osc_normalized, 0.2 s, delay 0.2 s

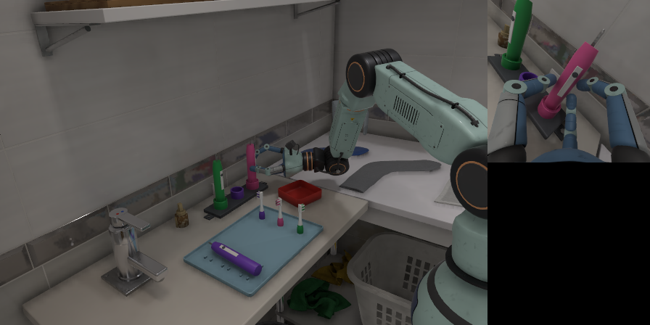R 638 -153 89, 81 58 -4, 58 -81 2, 31, tips 0 -30 146, 15 14 143, -15 14 143. Base. Camera -75 696 573, 61 -69 -39, -76 -65 -6

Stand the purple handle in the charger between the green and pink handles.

[0.000, 0.000, 0.000, 0.000, 0.000, 0.000, 0.27, 0.000, 0.000, 0.000, 0.007, -0.003, 0.007, -0.006, -0.001, 0.002, 0.000, 0.000, 0.000]
